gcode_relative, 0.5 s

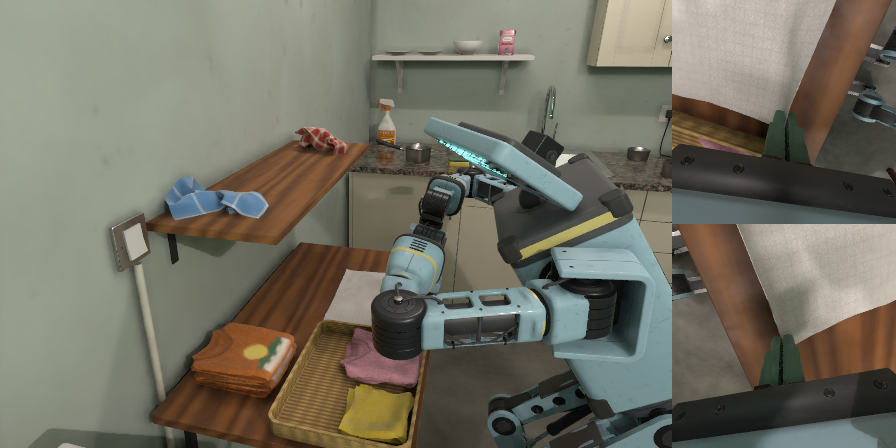R 406 -233 847, 19 0 -98, 98 0 19, 2. L 408 53 847, 18 0 -98, -98 0 -18, 2. Base. Camera 321 1062 1491, 24 -90 -37, -97 -26 -1

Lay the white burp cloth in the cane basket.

T1 G91 G1 X-12.7 Y0.2 Z-21.3 A0.2 B3.2 C0.0 S0.0
T2 G91 G1 X-13.4 Y0.3 Z-21.6 A0.0 B3.0 C0.0 S0.0
